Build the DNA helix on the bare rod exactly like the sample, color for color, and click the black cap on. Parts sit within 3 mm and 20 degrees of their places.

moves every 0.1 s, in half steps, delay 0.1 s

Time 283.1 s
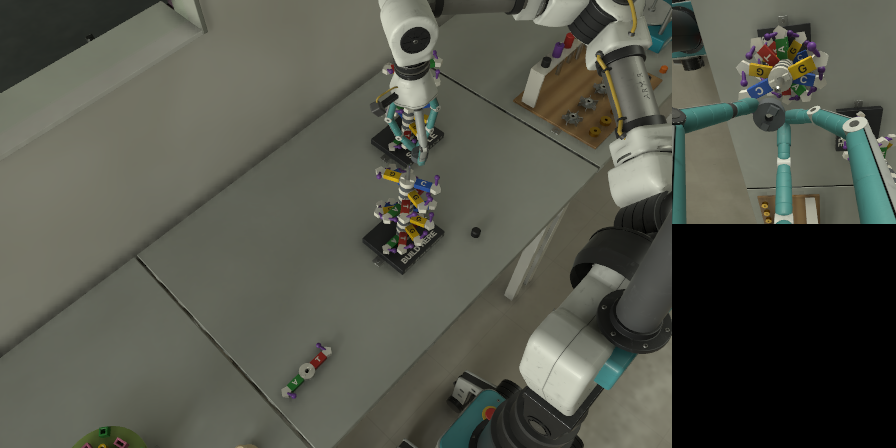C557 R528711438510599501485500599021t500464699i506502700m494503699e605653459

R474506486503500505500
R480508489
R490510492
R495512496
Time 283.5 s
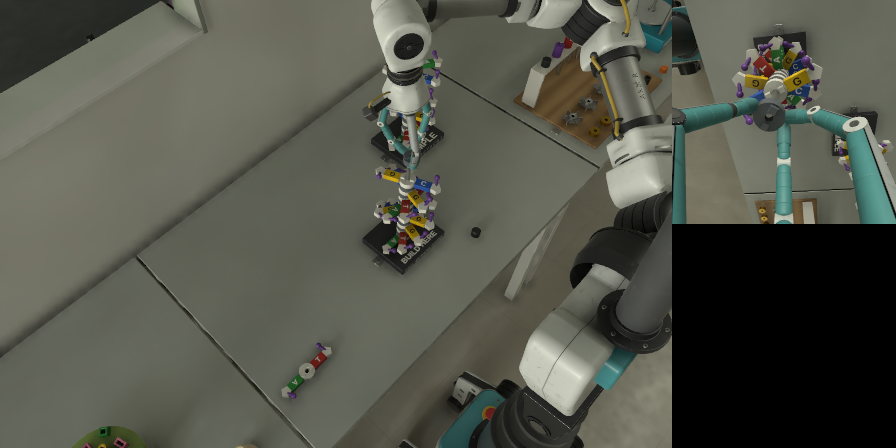C557 R524712436508600502485499599021t500464699i506502700m494503699e602653459

R499512496
R501514497
R501514497
R501518497
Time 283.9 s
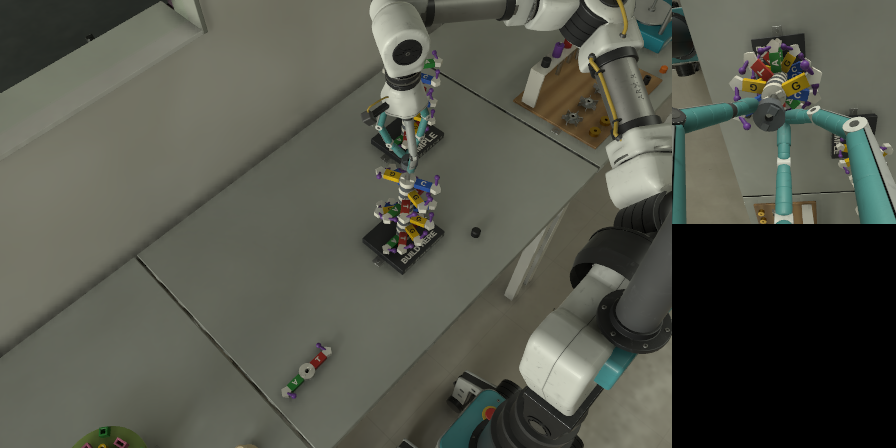C557 R523715436508600503485498599021t500464699i506502700m494503699e602654459

R499524496
R499534496
R501540497
R501540497
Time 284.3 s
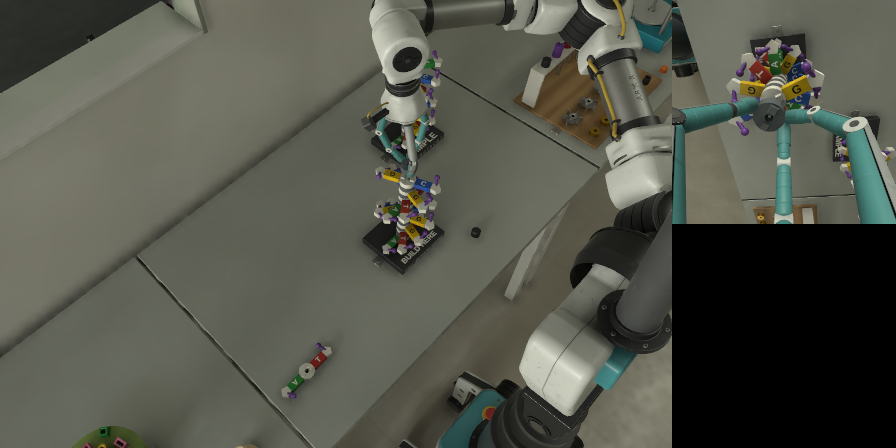C557 R523719436508600503486498599021t500464699i506502700m494503699e602656460

R501532497e508510504
R501524497e505510504
R501516497e504506502
hold
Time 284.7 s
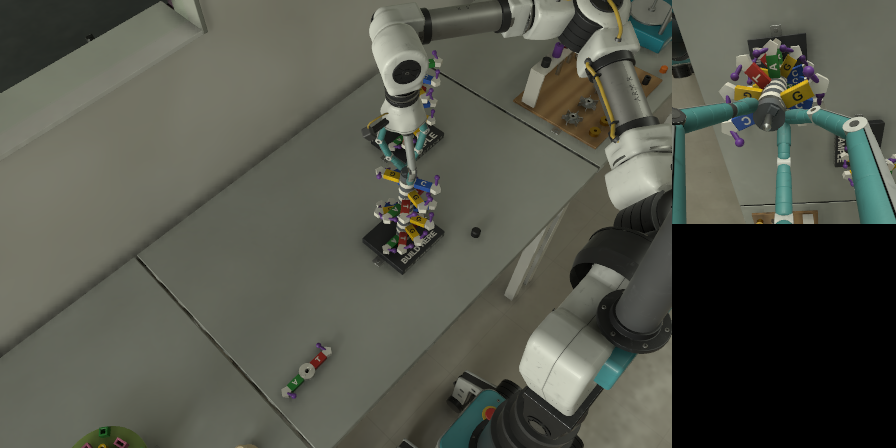C557 R523725436508600503486498599021t500464699i506502700m494503699e602658460

hold
hold
hold
Rt500485500i499502499m501500500
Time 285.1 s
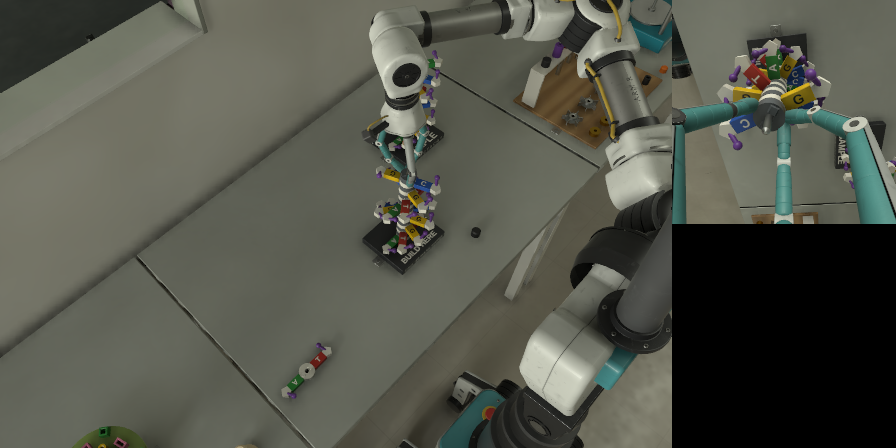C557 R523726436508600503486498599021t500464699i506502700m494503699e602658460

Rt500482500i498503499
Rt500481500i497503499
R499498496t500498500i499501500
Rt500506500i500499500
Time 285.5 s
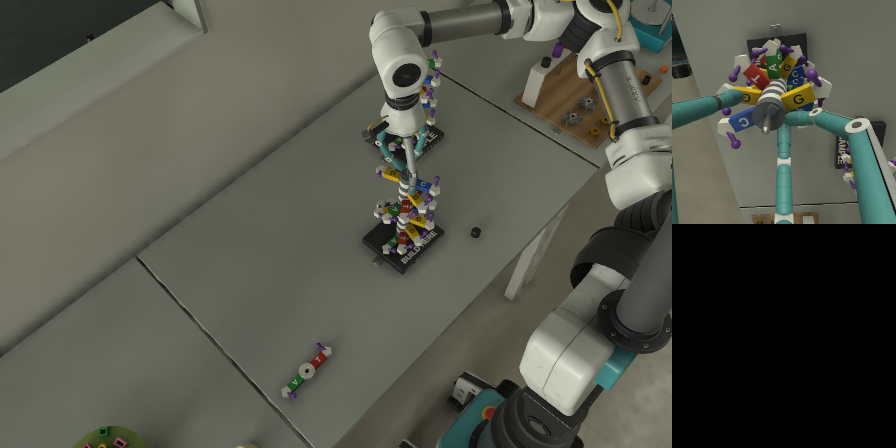C557 R523726436508600503486498599034t500444699i505505699m494504700e602658461

Rt500508500i500498500
hold
Rt500502500
hold
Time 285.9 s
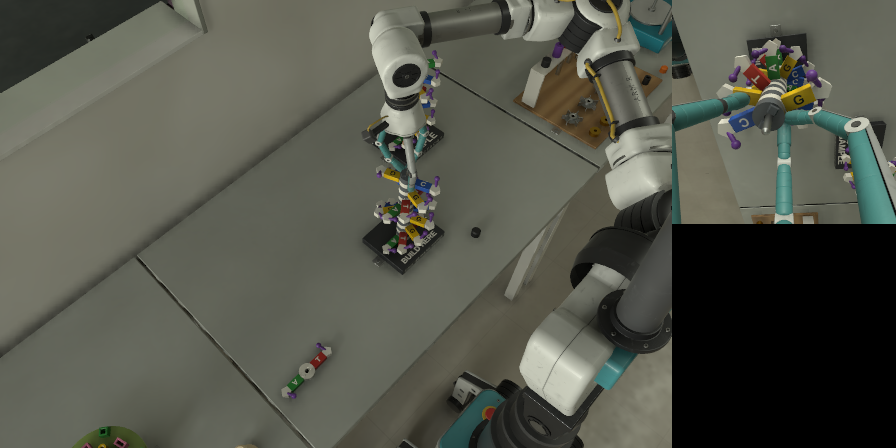C557 R523726436508600503486498599028t500452699i506504699m494504700e602658460

hold
R498498501
R498494504
R493480505
R486464497500502500500
R465444480500514500500
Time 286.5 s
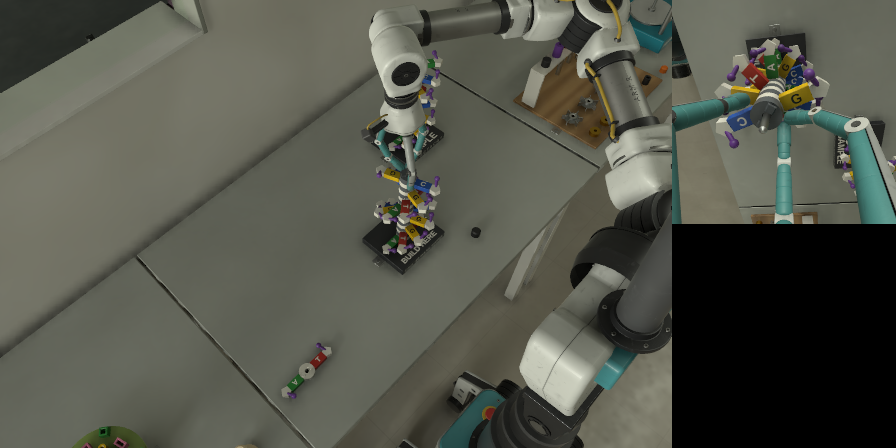C557 R523725437508600503486498599028t500453699i506503699m494503700e602658460

R443434459500530500500
R420438433500548500500
R407454411500560500500e401460459
R404474396500568500500
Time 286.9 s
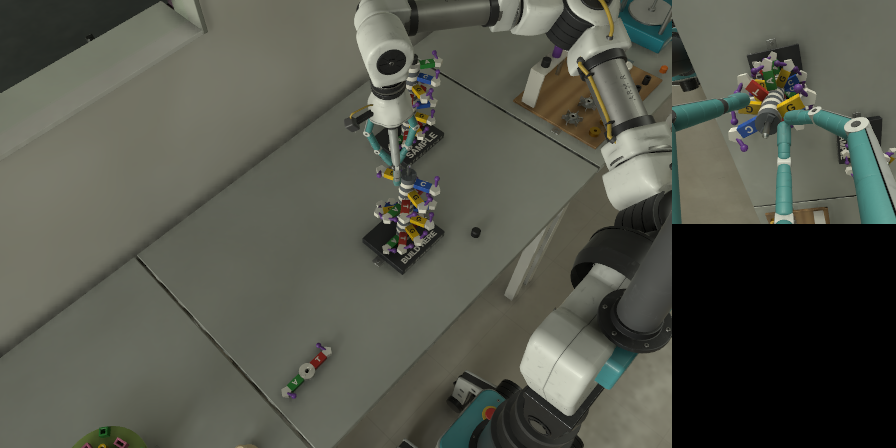C557 R515716432508600501499499600028t500453699i506503699m494503700e594653457

R407490389500572500500
R417504390500574500500
R424514392499574503500
R432526394499574503500
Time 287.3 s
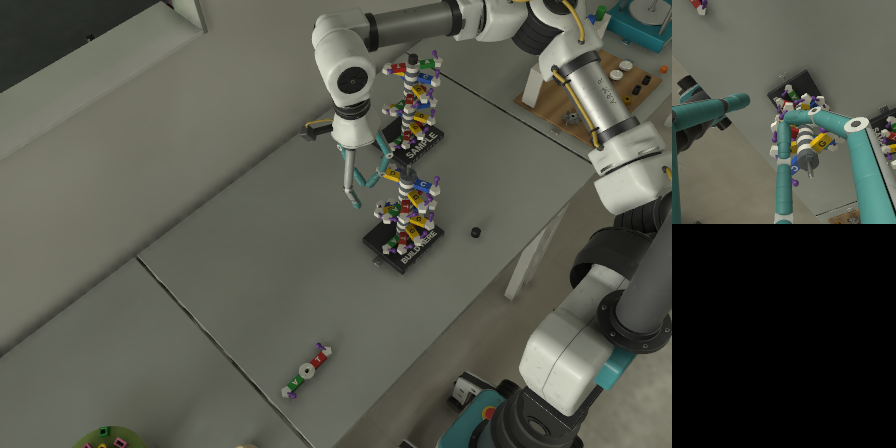C557 R500714416508600498536499593028t500453699i506503699m494503700e577649449

R439534397498574501500e433498459
R447544398498574501500
R453552404498574501500
R459558405498574501500
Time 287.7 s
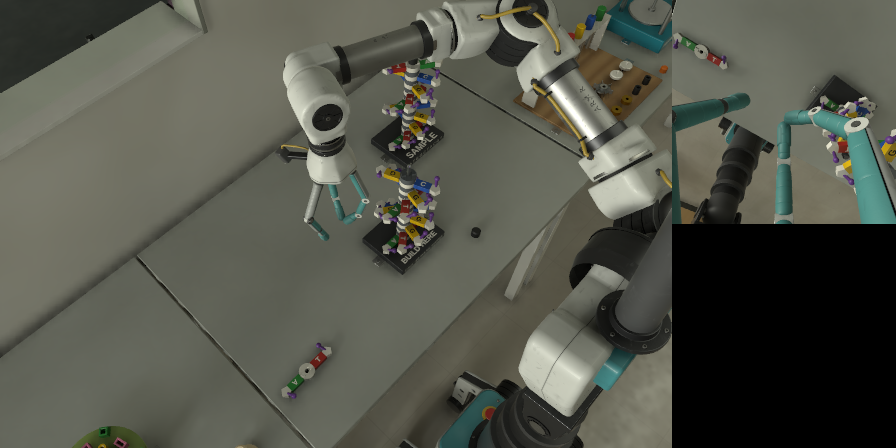C557 R490719399507600495571499571028t500453699i506503699m494503700e565648442

R464566408498574501500
R468570408498574501500
R472576410498574501500
R476580412498572501500
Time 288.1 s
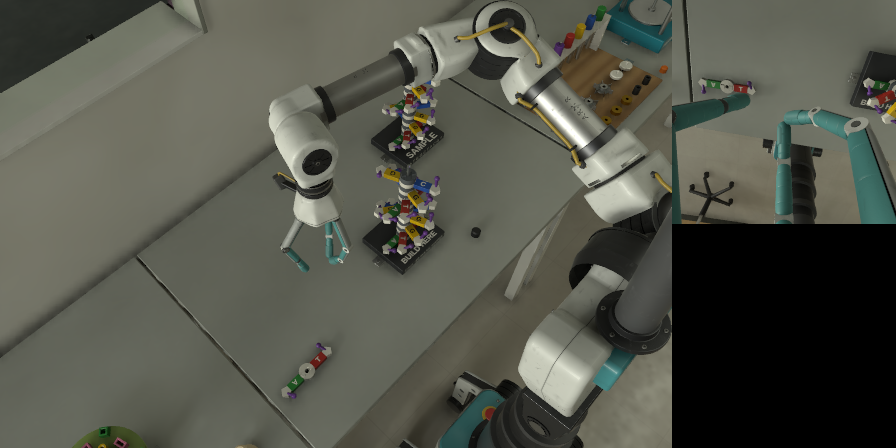C557 R483729384504600492593500537028t500453699i506503699m494503700e556649437

R477584414500572500500
R479588413498574501500
R479590413498574501500e449514450
R481594411498574501500e449514447
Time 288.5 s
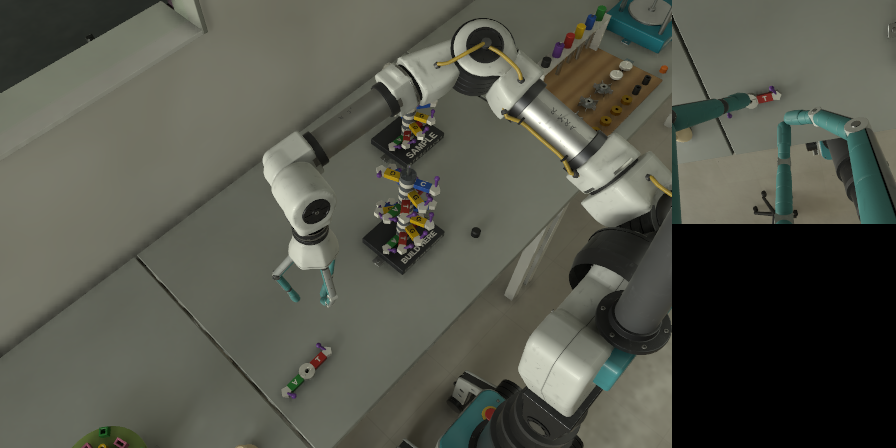C557 R479743370500600491600500497028t500453699i506503699m494503700e548652430

R479596413498574501500e445522441
R480602414498572501500
R480604421499568503500
R484598438501556502500
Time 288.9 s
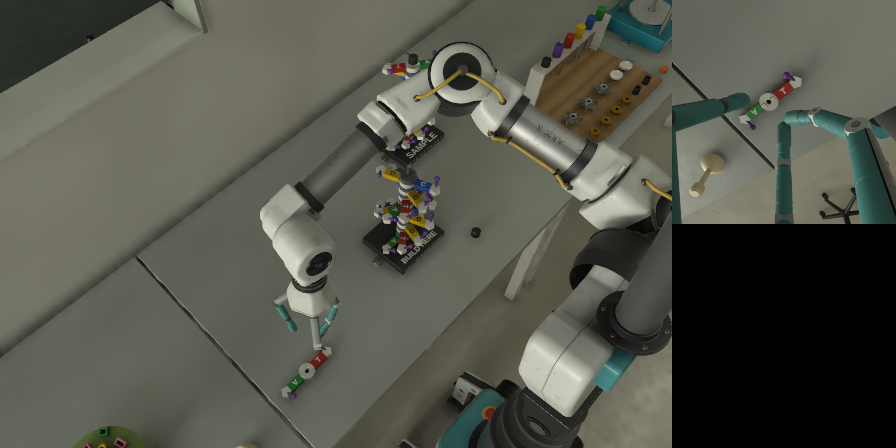C557 R475758357496600491591500458028t500453699i506503699m494503700e539655421

R487586453501546502500
R492566471498532501500
R496548483498522501500
R499530491
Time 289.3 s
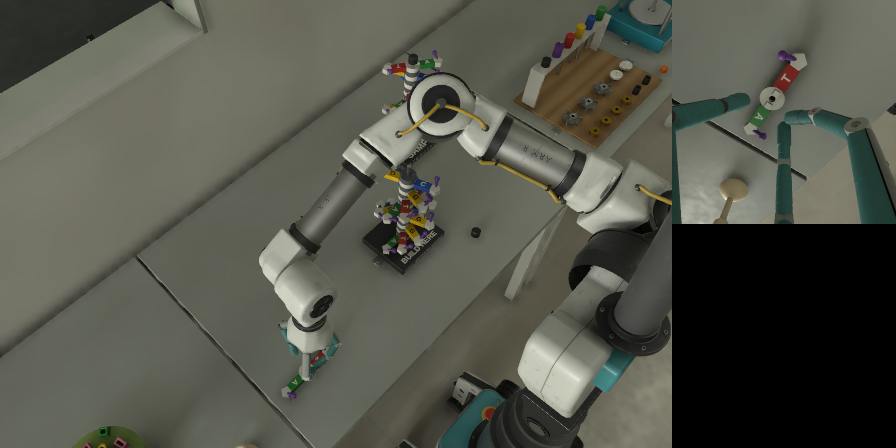C557 R473773348494600493575500434028t500453699i506503699m494503700e532661412

R499520496500508500500
R501510497
hold
hold
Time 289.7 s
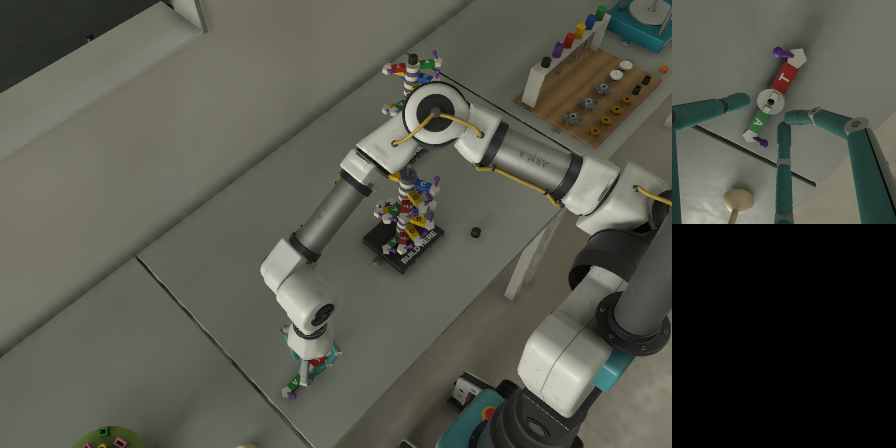C557 R472778348493599492571500430028t500453699i506503699m494503700e531663411

hold
R501504497
R501510497
R501520497
R502528499e496528505
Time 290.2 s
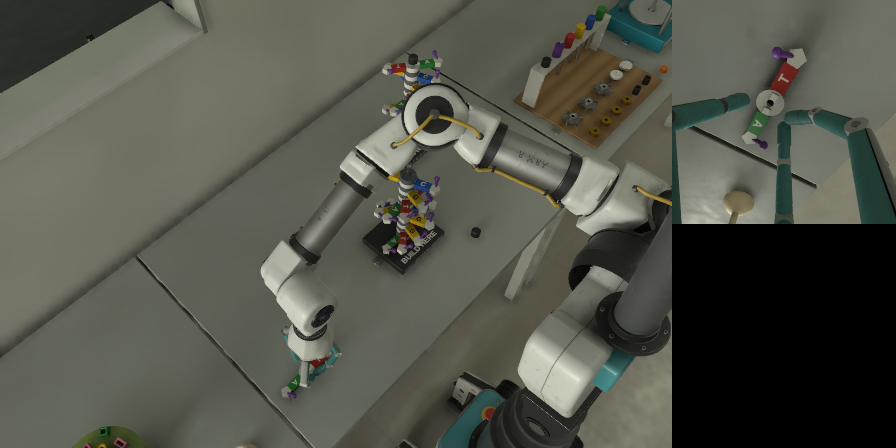C557 R472779347493599492571500430028t500453699i506503699m494503700e531663411

R502530499e496538508
R500528500e497538509
R499522498e497532507
R501516497
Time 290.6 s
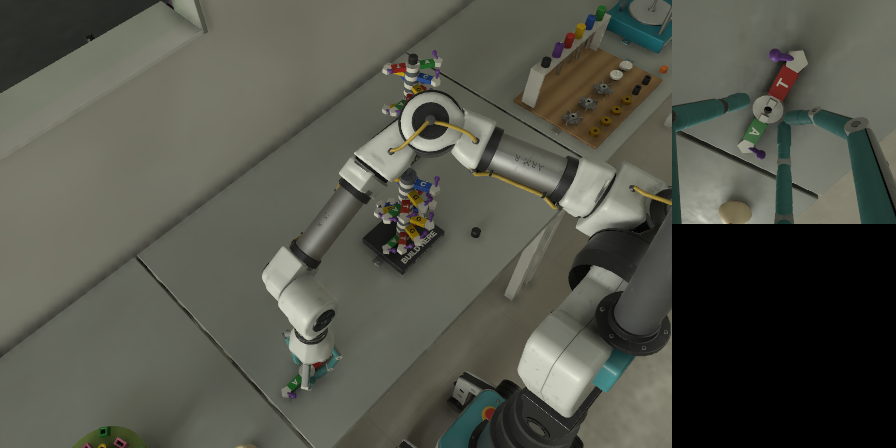C557 R472784348493599492571500430028t500453699i506503699m494503700e530668411

R501510497
hold
hold
hold
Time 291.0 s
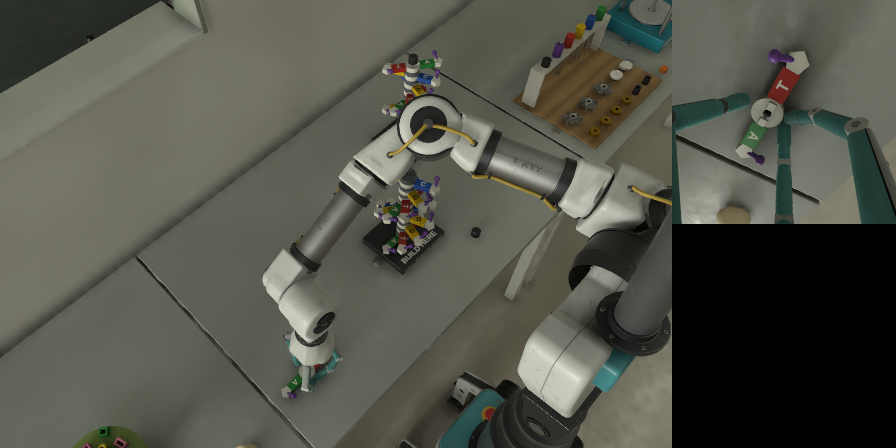C557 R472785347493599492571500430028t500453699i506503699m494503700e530670411

hold
Rt500512500
hold
Rt500508500
Rt500506500
